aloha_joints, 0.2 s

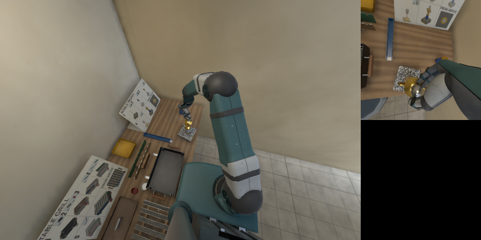R joints -31 49 92 39 -17, 482 258 278, -41 -45 -79, 53 59 -61, 37, tips 16 20 125, 21 73 125, 4 73 125. Torso joints 869. Camera 6 191 1026, 51 13 -85, 26 -97 0
[-0.539, 0.860, 1.604, 0.686, -0.292, 0.39, 0.016, 0.020, 0.125, 0.021, 0.073, 0.125, 0.004, 0.073, 0.125, 0.869]

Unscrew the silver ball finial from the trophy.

[-0.504, 0.842, 1.642, 0.658, 0.197, 0.39, 0.016, 0.020, 0.125, 0.021, 0.073, 0.125, 0.004, 0.073, 0.125, 0.869]
